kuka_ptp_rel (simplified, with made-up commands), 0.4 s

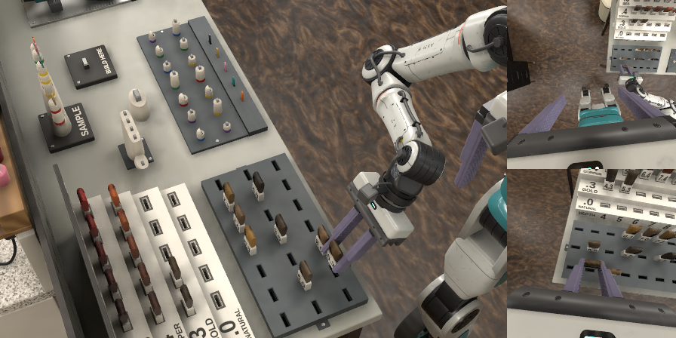R joints 9 42 -39 138 12 -98 63, 386 -223 857, 49 -9 -86, -18 -98 0, 33. L joints 145 8 -104 72 143 -103 64, 372 12 1297, 0 0 -100, 0 -100 0, 128. Torso joints 400. Camera 869 206 1991, -33 -48 -81, -83 56 1

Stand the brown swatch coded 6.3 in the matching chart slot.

R: PTP_REL {A1 9.62, A2 -0.06, A3 8.79, A4 -2.95, A5 12.57, A6 -5.36, A7 -6.29}
R: GRIP(0.0)
L: PTP_REL {A1 0.03, A2 -0.06, A3 0.02, A4 -0.04, A5 0.02, A6 -0.02, A7 0.03}
